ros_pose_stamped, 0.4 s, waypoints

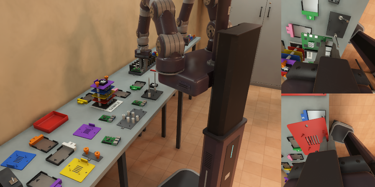R 390 -295 1068, 0 0 -100, -86 -51 0, 5. L 436 10 1046, 0 1 -100, -93 -37 0, 18. Base. Camera -599 929 1604, 67 -57 -47, -66 -75 -4
right_pose: {position: {x: 0.3903, y: -0.2947, z: 1.0679}, orientation: {x: -0.868, y: 0.497, z: -0.002, w: 0.001}}
right_gripper: {position: 0.0048}
left_pose: {position: {x: 0.4359, y: 0.0104, z: 1.0458}, orientation: {x: -0.828, y: 0.561, z: 0.001, w: 0.002}}
left_gripper: {position: 0.0182}
base: {forward: 0.0000, left: 0.0000, turn_left: 0.000}

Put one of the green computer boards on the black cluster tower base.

right_pose: {position: {x: 0.3914, y: -0.2951, z: 1.0675}, orientation: {x: -0.868, y: 0.497, z: -0.002, w: 0.001}}
right_gripper: {position: 0.0004}
left_pose: {position: {x: 0.4369, y: 0.0098, z: 1.0452}, orientation: {x: -0.828, y: 0.561, z: 0.001, w: 0.002}}
left_gripper: {position: 0.0000}
base: {forward: -0.0639, left: -0.0451, turn_left: 0.000}
